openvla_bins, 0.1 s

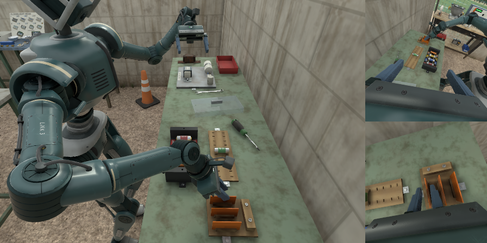R 126 215 624, 58 66 48, -2 60 -80, 21. L 46 -312 892, 11 92 -38, -99 7 -11, 110. Camera 623, -2 -80 -61

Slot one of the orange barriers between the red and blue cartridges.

128 130 130 128 128 128 50 128 128 128 128 128 128 255
